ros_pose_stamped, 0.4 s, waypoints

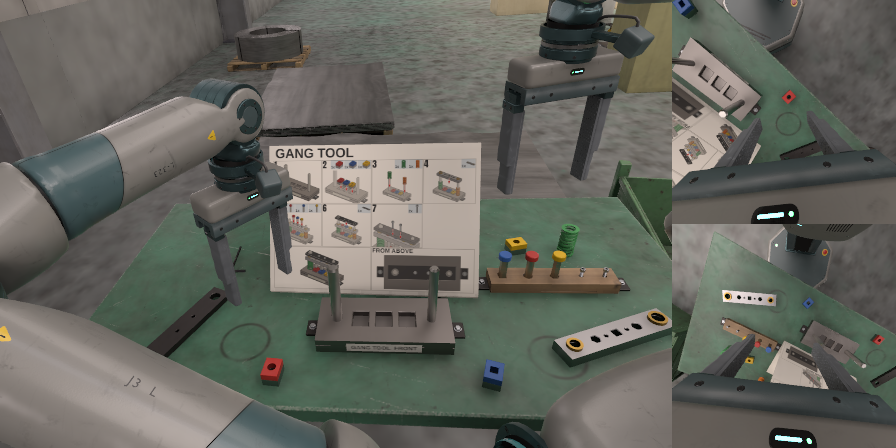R 422 -75 1172, 0 0 -100, 2 100 0, 106. L 478 343 1055, 0 1 -100, -51 86 1, 84. Base. Camera -66 335 1485, 82 -18 -54, -25 -97 -7
right_pose: {position: {x: 0.4221, y: -0.0749, z: 1.1722}, orientation: {x: -0.012, y: -1.000, z: 0.002, w: 0.002}}
right_gripper: {position: 0.1060}
left_pose: {position: {x: 0.4780, y: 0.3431, z: 1.0551}, orientation: {x: -0.262, y: 0.965, z: 0.005, w: 0.001}}
left_gripper: {position: 0.0840}
base: {forward: 0.0000, left: 0.0000, turn_left: 0.000}

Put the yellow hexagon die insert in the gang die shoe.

right_pose: {position: {x: 0.4919, y: -0.1241, z: 1.0922}, orientation: {x: 0.000, y: -1.000, z: 0.000, w: 0.001}}
right_gripper: {position: 0.0930}
left_pose: {position: {x: 0.4586, y: 0.3481, z: 0.9651}, orientation: {x: -0.478, y: 0.878, z: 0.004, w: 0.003}}
left_gripper: {position: 0.0660}
base: {forward: 0.0007, left: 0.0002, turn_left: 0.000}
